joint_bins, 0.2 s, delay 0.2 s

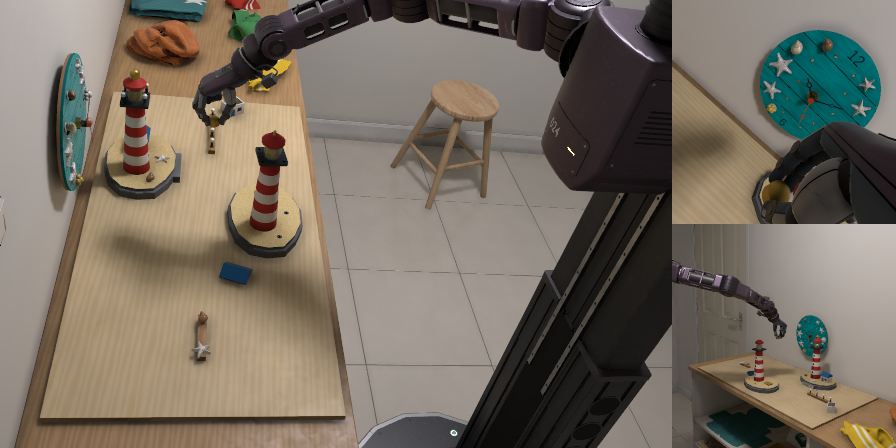R joints 76 52 -106 57 90 -26 12, 609 -384 275, 0 1 -100, 100 -1 0, 13, tips 13 27 104, 19 52 105, 5 53 104, -9 36 47, -18 35 43. Torso joints 919. Base. Camera 669 784 1032, -22 -74 -64, -98 14 17

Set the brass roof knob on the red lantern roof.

125 146 136 152 141 125 93 0 128 128 128 128 128 128 128 128 128 128 128 128 128 128 128 128 128 128 128
